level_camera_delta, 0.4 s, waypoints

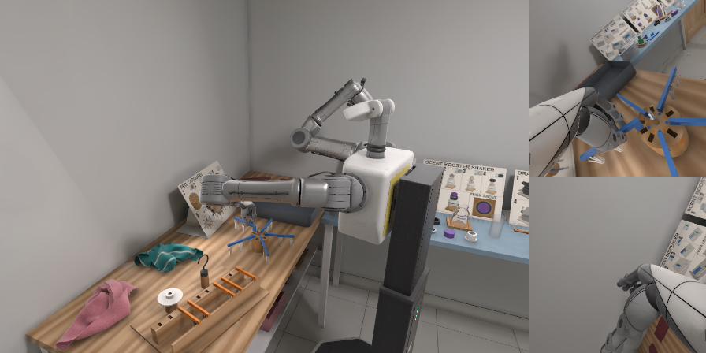R 420 240 1798, -57 -8 82, 73 42 55, 104, tips 9 -10 133, 25 112 135, 7 113 135, -11 113 131. L -76 784 1410, 4 100 5, -64 7 -76, 4, tips 17 -41 134, 26 -61 136, 6 -61 134, -11 -47 60. Base. Camera 893, 0 36 93, 100 0 0

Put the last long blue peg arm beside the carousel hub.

Rt500500500i500500500 L500500499500500500496t497489497i499505498m500504498r500501500 B500500500
